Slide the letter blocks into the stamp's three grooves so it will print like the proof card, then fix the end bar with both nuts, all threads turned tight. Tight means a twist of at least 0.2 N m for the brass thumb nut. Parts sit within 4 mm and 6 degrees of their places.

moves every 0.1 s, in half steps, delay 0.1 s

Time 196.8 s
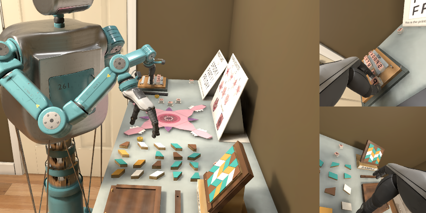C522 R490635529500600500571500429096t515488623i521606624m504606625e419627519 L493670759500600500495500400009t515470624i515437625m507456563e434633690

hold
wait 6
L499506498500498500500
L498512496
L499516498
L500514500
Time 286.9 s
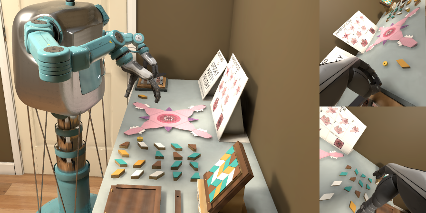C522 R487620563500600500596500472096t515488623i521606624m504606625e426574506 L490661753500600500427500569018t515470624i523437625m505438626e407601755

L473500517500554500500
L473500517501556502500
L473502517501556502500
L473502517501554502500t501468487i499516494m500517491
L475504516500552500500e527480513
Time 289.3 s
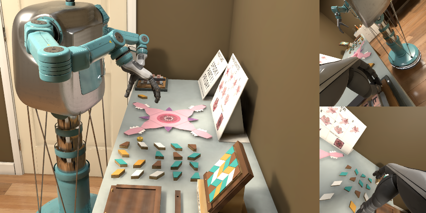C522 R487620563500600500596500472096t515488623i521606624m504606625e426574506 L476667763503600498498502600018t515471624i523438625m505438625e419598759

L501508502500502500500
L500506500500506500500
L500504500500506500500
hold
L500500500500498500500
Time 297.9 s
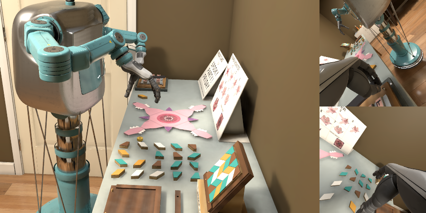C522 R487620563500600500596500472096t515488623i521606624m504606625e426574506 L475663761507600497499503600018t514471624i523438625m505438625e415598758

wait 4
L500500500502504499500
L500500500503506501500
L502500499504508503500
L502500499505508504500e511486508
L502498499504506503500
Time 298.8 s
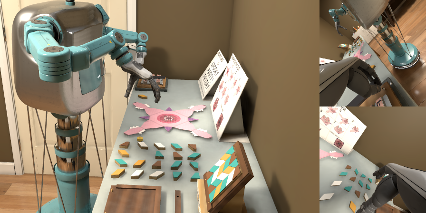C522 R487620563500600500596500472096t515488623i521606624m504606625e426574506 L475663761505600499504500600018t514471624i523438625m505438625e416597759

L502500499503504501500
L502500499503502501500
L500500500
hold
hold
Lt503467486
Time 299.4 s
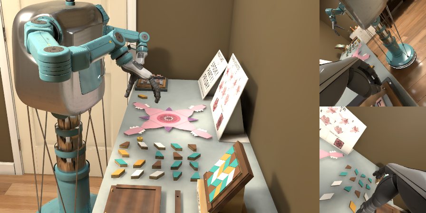C522 R487620563500600500596500472096t515488623i521606624m504606625e426574506 L475663761504600501506499600018t514471624i523438625m505438625e417596759

hold
hold
hold
hold
L502504504499500503500
L504510507500500504500
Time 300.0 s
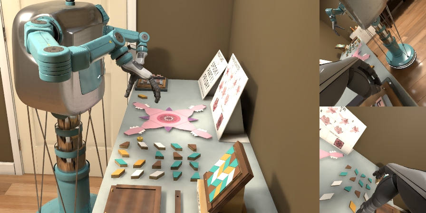C522 R487620562500600500596500472096t515488623i521606624m504606625e426574506 L475663762503600501506499600018t514471624i523438625m505438625e418596760

L505516509500498504500
L504518507501498506500
L503516505
L501512502
L500510500502502499500
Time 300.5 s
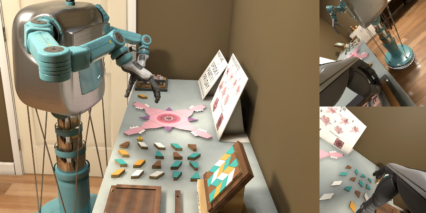C522 R487620563500600500596500472096t515488623i521606624m504606625e426574506 L476668763499600501505499600018t514471624i523438625m505438625e422596760

L500506500502506499500
L500504500500506500500
hold
L498500501500498500500
L498500501500494500500
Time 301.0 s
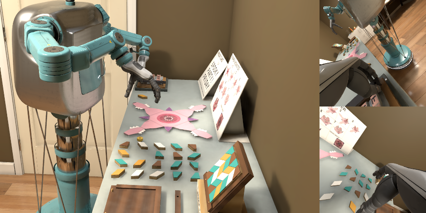C522 R487620563500600500596500472096t515488623i521606624m504606625e426574506 L476669763499600502507498600018t514471624i523438625m505438625e422597760

L497500499500492500500
hold
L500500500500502500500
L500500500499508498500
hold
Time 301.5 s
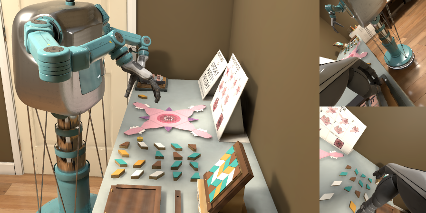C522 R487620563500600500596500472096t515488623i521606624m504606625e426574506 L476669763500600502507498600018t514471624i523438625m505438625e422597760

L498500501500504500500
L498500501500498500500
L499500498500494500500
L499500498500494500500
L498502501500496500500
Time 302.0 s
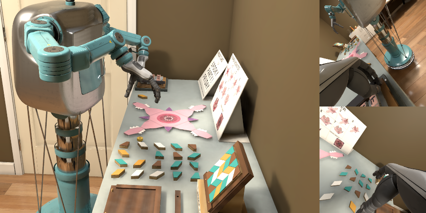C522 R487620562500600500596500472096t515488623i521606624m504606625e426574506 L476669763500600502505498600018t514471624i523438625m505438625e421597759

L500502500501500502500
L499504498499506503500
L501502497
hold
L501500502
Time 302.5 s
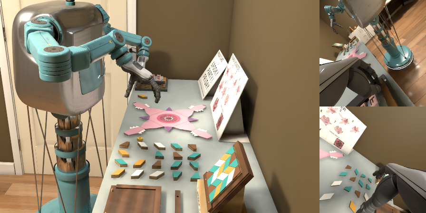C522 R487620563500600500596500472096t515488623i521606624m504606625e426574506 L476669763498600501507499600018t514471624i523438625m505438625e422597759

L502500504500498500500
L502500504
L501500502502498499500
L502500499502500499500
L503500496500502500500
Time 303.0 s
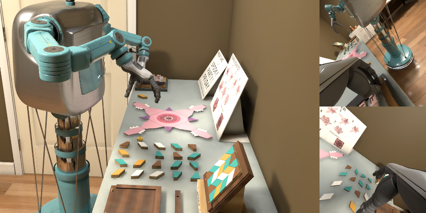C522 R487620562500600500596500472096t515488623i521606624m504606625e426574506 L476670763498600502505498600018t514471624i523438625m505438625e422597759

L503500496500504500500
L501502497
hold
L498504501499500498500
L498504501
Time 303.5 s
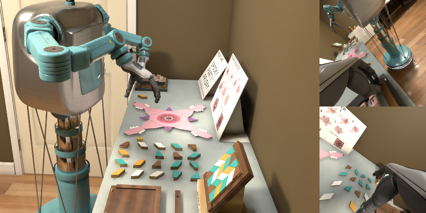C522 R487620563500600500596500472096t515488623i521606624m504606625e426574506 L476670763499600502507498600018t514471624i523438625m505438625e423597759

L498504501499498498500
L498504501
hold
L500502500
hold
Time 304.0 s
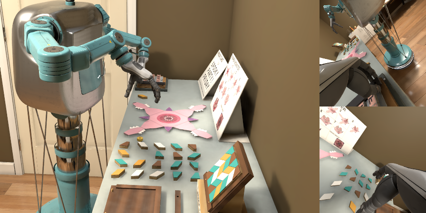C522 R487620562500600500596500472096t515488623i521606624m504606625e426574506 L476671763500600501506499600018t514471624i523438625m505438625e422598759

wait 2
L502502499t502468487m501516493
L504504498501502502500
L504502498501504502500
L501500497m499514494
L500500500500498500500
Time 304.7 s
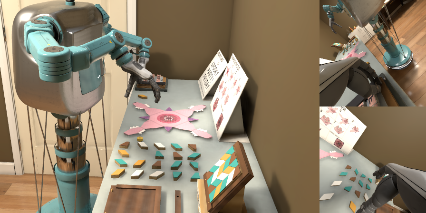C522 R487620563500600500596500472096t515488623i521606624m504606625e426574506 L476671763499600502508498600018t515471624i523438625m507438625e423598759

L500500504500494500500
L500500504500494500500
L499500503
L500500500500502500500
L498502496500506500500
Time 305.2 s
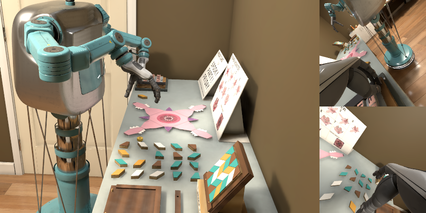C522 R487620562500600500596500472096t515488623i521606624m504606625e426574506 L476671763499600502505498600018t514471624i523438625m507438625e423598759

L500502496500508500500
L498500496
L498498501500498500500
L499500503500494500500
L500500504
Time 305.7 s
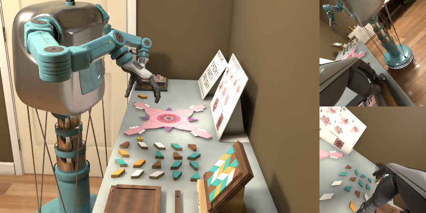C522 R487620562500600500596500472096t515488623i521606624m504606625e426574506 L476672763499600502506498600018t514471624i523438625m507438625e423598759

L499500503500498500500
L500500500500502500500
L498502496501506502500
L497500495t502469487i498514495
L498500496500504500500
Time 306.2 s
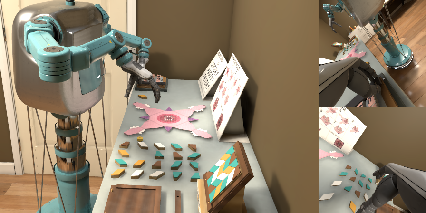C522 R487620563500600500596500472096t515488623i521606624m504606625e426574506 L476672763499600502507498600018t514471624i523438625m507438625e423598759

L498500501498500501500e501494502
L497500504498496501500e501494502
L498500505500494500500
hold
L500502500500502500500
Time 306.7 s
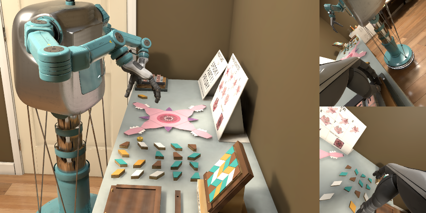C522 R487620562500600500596500472096t515488623i521606624m504606625e426574506 L476672763499600501504499600018t514470624i523438625m507437625e423598759

L501504497500506500500
hold
L502502499
hold
L500502500501500497500
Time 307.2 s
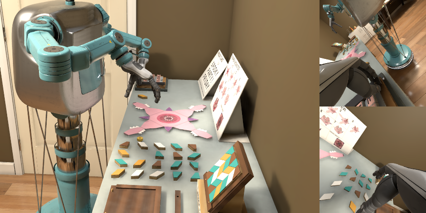C522 R487620563500600500596500472096t515488623i521606624m504606625e426574506 L476672763499600501507499600018t514470624i523438625m507438625e423598759

hold
L500500500500500500500t503470488m499516493
hold
hold
L499496498499500503500
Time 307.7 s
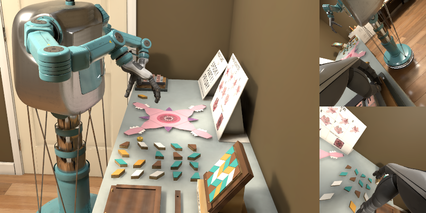C522 R487620563500600500596500472096t515488623i521606624m504606625e426574506 L476673763500600502506498600018t515471624i523438625m508438625e423598759

L496492497501502506500
L498494496500504504500
hold
L498500501500498500500
L497500504500494500500
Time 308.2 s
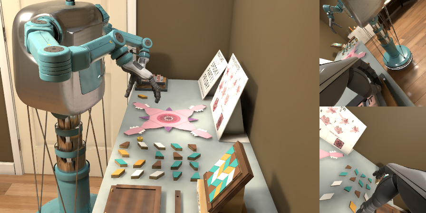C522 R487620563500600500596500472096t515488623i521606624m504606625e426574506 L476671763498600502507498600018t515471624i523438625m508438625e424597759

L498500505
L500500504501496502500
L500500500501502502500
L500502496500506500500
L500502496500506500500
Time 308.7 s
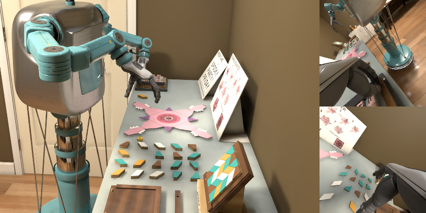C522 R487620563500600500596500472096t515488623i521606624m504606625e426574506 L476672763497600502507498600018t515471624i523438625m508438625e424598759

hold
L500500500500498500500
L500500504500496500500
L500500504500494500500
L502500504
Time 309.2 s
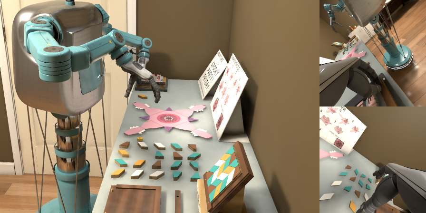C522 R487620562500600500596500472096t515488623i521606624m504606625e426574506 L476672763497600502505498600018t515471624i523438625m508438625e424598759

L502500499500502500500
L503500496500506500500
L502500495500506500500
L500500496500504500500
L500500500500500500500
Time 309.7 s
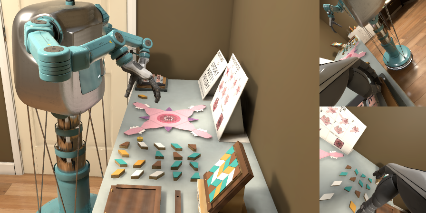C522 R487620563500600500596500472096t515488623i521606624m504606625e426574506 L476672763497600502508498600018t515471624i523438625m508438625e424598759

L500500504500494500500
L501500506500494500500
L502500504500496500500i499513496m497516492
L500502500500502500500
L498502496499506498500
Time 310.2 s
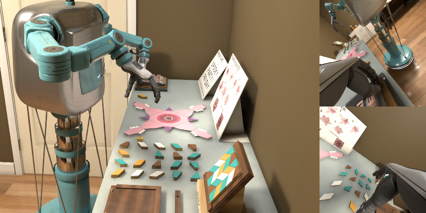C522 R487620562500600500596500472096t515488623i521606624m504606625e426574506 L476672763497600502505499600018t515470624i524438625m507438625e424598759

L498502496
L497502499
hold
L498502501502498499500
hold
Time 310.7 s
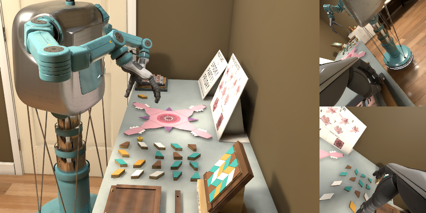C522 R487620562500600500596500472096t515488623i521606624m504606625e426574506 L476672763498600502506498600018t515471624i524438625m506438625e424598759

L500500500
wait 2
Lt501484495i499507498m499509496
Lt499500500i500501500m500501500
Lt500501500i500499500m500499500
Lt500501500i500498500m500498500
Lt500501500i500497500m500498500
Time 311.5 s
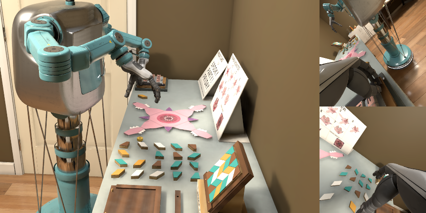C522 R487620562500600500596500472096t515488623i521606624m504606625e426574506 L476672763498600502506498600022t515473625i524436626m506436626e424598759

Lt500502500i500497500m500497500
Lt500506500i500493500m500493500
Lt500505500
hold
Lt501500500
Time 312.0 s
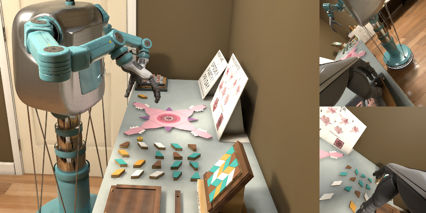C522 R487620562500600500596500472096t515488623i521606624m504606625e426574506 L476672763498600502506498600034t514478625i524429626m506429626e424598759

Li499500500
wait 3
L500498500
hold
L500496500
L500492500
L500484500
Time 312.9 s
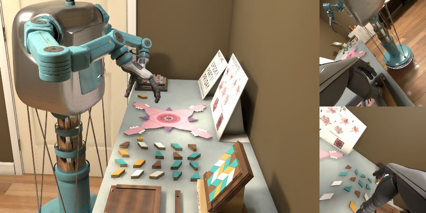C522 R487620563500600500596500472096t515488623i521606624m504606625e426574506 L476672763498600502506498600034t515478625i523428626m506428626e423598759

L500476500
L499472498
L500470500
L500476500
L500484500
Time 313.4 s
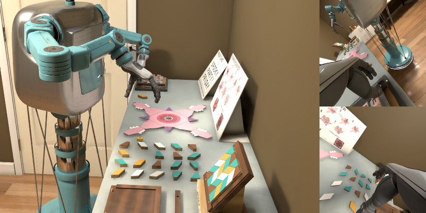C522 R487620562500600500596500472096t515488623i521606624m504606625e426574506 L476665763498600502506498600034t515478625i523428626m506428626e421596760

hold
L500498500
hold
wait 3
L509500488499486498500e491498500
L518500474499468498500
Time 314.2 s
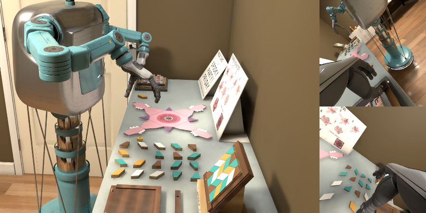C522 R487620563500600500596500472096t515488623i521606624m504606625e426574506 L476664763498600502505498600034t515478625i523429626m506428626e420595760

L529500457500448500500
L538502443500434500500
L544502438499426498500
L545502435498422496500
L545502435498420496500e458514482
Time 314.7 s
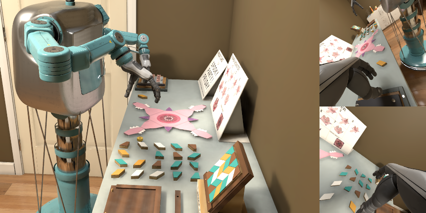C522 R487620562500600500596500472096t515488623i521606624m504606625e426574506 L485664750498600501453498588034t515478625i523429626m506428626e410601756

L545502435499420498500e466510484
L545504435501422497500e477518483
L544508433501422497500e486540474
L538522443500426496500e491568455
L533534455500432496500
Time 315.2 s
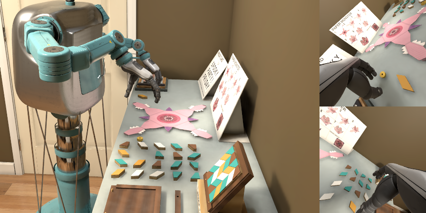C522 R487620562500600500596500472096t515488623i521606624m504606625e426574506 L497666733498600500406498535034t515478625i523429626m506428626e405610749

L521536471501452497500
L510528485501472497500
L503518494499488498500
L501510497500496500500
L500504500
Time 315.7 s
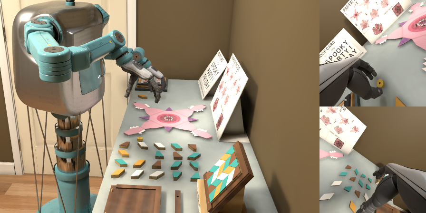C522 R487620563500600500596500472096t515488623i521606624m504606625e426574506 L500673727500600500400500505034t515478625i523429626m506428626e405621740

hold
hold
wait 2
L504514500
L508528498t500497500i500503500m500504500
L506532499t500494500i500505500m500506500
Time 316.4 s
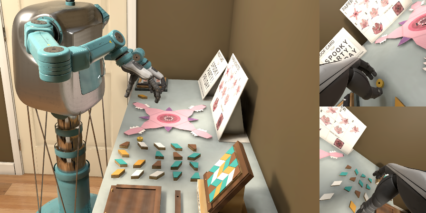C522 R487620562500600500596500472096t515488623i521606624m504606625e426574506 L501675728500600500400500505034t515478625i523429626m506428626e406622739

L502526499i500505500m500506500
L500514500t500495500i500506500m500506500
L500506500t500495500i500506500m500506500
Lt500495500i500506500m500506500
Lt500501500m500500499
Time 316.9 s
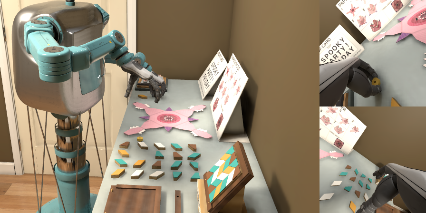C522 R487620562500600500596500472096t515488623i521606624m504606625e426574506 L502680727500600500400500505020t516471625i524437626m506437626e406623738

Lt500494498i500502499m500504498
Lt501489496i499504498m500506497
Lt501486496i499504498
Lt501488497m500506498
Li499505498
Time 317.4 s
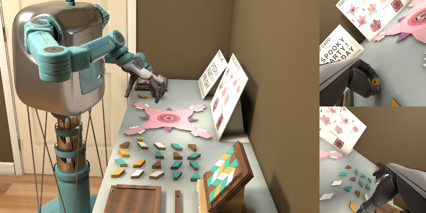C522 R487620563500600500596500472096t515488623i521606624m504606625e426574506 L501680727500600500400500505018t516470624i524438625m506437626e406623738

Lm500507497
L500498500t501488497
L500486500
L500470500500496500500t500487497
L501450502500484500500
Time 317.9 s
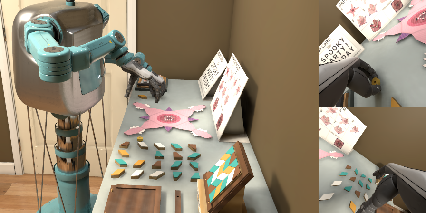C522 R487620563500600500596500472096t515488623i521606624m504606625e426574506 L501678727500600500400500504018t516471624i524438625m507437625e406622738

L502438508500466500500t500486496i499505499
L507440526500442500500
L511452546500422500500
L516474564500412500500
L519492574500410500500
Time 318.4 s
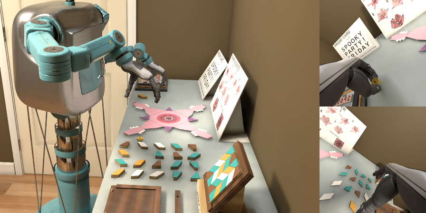C522 R487620562500600500596500472096t515488623i521606624m504606625e426574506 L503664734500600500409500458018t516470624i523438625m507437625e411632728

L518500576500410500500
L518502576503410501500
L517502575503410501500
L517504570501418502500e591506483
L514502556501440502500e569496497
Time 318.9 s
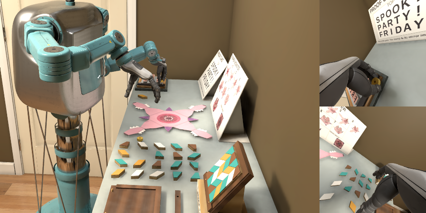C522 R487620562500600500596500472096t515488623i521606624m504606625e426574506 L508664756500600499475499403018t516470624i523438625m507437625e433638719

L508500541503464501500
L503500523503484501500
L503500510
hold
L500500500500500500500
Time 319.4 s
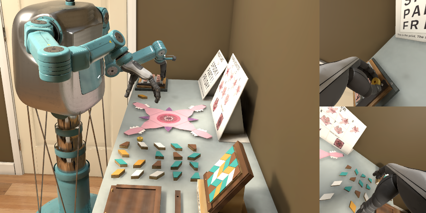C522 R487620563500600500596500472096t515488623i521606624m504606625e426574506 L509664761500600500491500400018t516470624i523438625m507437625e439637720

L500500500
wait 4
L500506500
L501514502
L501518502
L500516500
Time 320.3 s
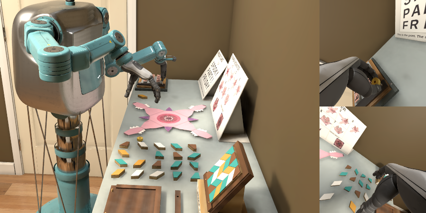C522 R487620562500600500596500472096t515488623i521606624m504606625e426574506 L510666762500600500491500400018t516470624i523438625m507437625e439637719

L500512500
L500508500
L500506500
L500506500
L500506500
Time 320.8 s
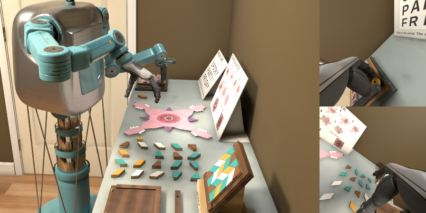C522 R487620563500600500596500472096t515488623i521606624m504606625e426574506 L510669762500600500491500400018t516470624i523438625m507437625e438638719

L500506500
hold
L500502500
hold
hold
L500502500500514500500t501488496
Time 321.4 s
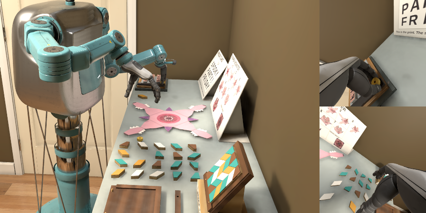C522 R487620562500600500596500472096t515488623i521606624m504606625e426574506 L510670762500600500491500400018t516470624i523438625m507437625e438638719

L500502500500534500500
L500502500500568500500
L500502500500598500500t500489497m499507498e413470563
L500502500499612498500
L500502500497614499500m499506498
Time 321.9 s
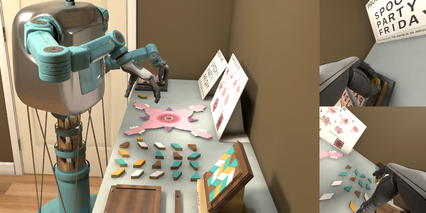C522 R487620562500600500596500472096t515488623i521606624m504606625e426574506 L510670762500600501431500427017t517470624i523438625m506437625e422632730

L499502498498612501500
L499502498498610501500t499490497
L497502499497606499500e502418576
L498502501497602499500t499490498i500504499
L498500501499582498500t500496499i500502499m500503499
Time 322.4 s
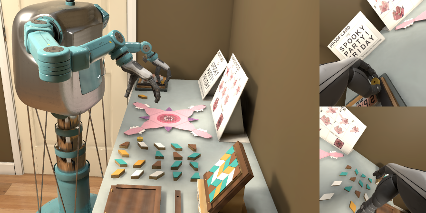C522 R487620563500600500596500472096t515488623i521606624m504606625e426574506 L510670761500600500401500517017t516470624i523438625m506437625e418612751

R500500500 L500500500499554498500t501500500i499500500m500500501
L500500500500520500500t500501500i500499500m500499500
L500500500500486500500t500501500i500498500m500498500
L500500500501452502500t499502500i500498500m500498499e473526478
L500502500501424502500t500503500i500497500m500497500e465546460
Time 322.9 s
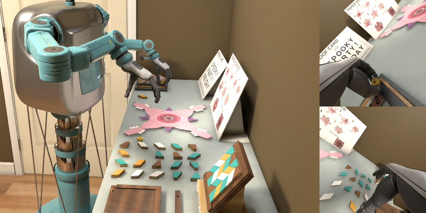C522 R487620563500600500596500472096t515488623i521606624m504606625e426574506 L509670761500600500403500524022t517472624i523436625m506435626e419612751

L500500500500404500500i500497500m500497500
L503498501499394498500m500497500e490572431
L503498501501388497500i500498500
L503498501502384499500t499500500
L502498499503384501500t498495500i500504500m501505500
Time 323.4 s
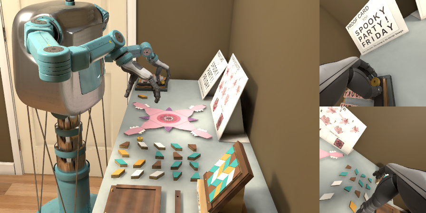C522 R487620562500600500596500472096t515488623i521606624m504606625e426574506 L510670762500600499432500427028t516474624i523432625m506431626e420630733

L500500500501384502500
L502500499500398500500i500505500m501506500
L502500499501430502500t500501500i500505500m500506500
L500500500501468502500i500505500m500501500
L499502498501504502500t501496499i500501499m500503498
